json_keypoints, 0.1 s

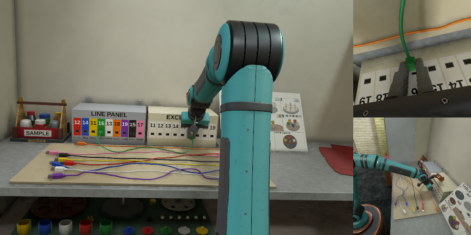R 838 -147 65, 56 -9 -82, 16 99 0, 14. Camera -344 260 381, 94 -27 -19, -26 -96 6
{"arm": {"points": [770.2, -136.5, 163.3, 834.8, -164.2, 64.6, 840.3, -130.8, 64.6]}}

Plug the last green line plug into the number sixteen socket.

{"arm": {"points": [777.1, -138.0, 163.1, 843.9, -158.7, 65.1, 847.2, -139.0, 65.1]}}
